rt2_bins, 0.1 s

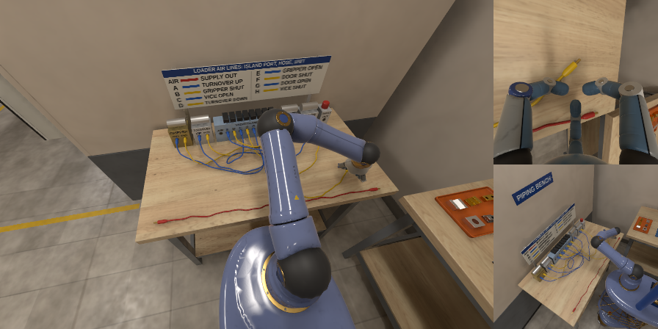R 393 -427 55, 30 -44 -84, -49 -83 26, 24, tips 0 -20 133, 17 10 133, -17 10 132. Base. Head -12 52. Camera 12 137 710, 60 -13 -79, -21 -98 0

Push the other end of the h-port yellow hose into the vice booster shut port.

0 134 126 117 128 127 131 212 128 128 128 128 128 128 128 128 128 128 128 128 128 128
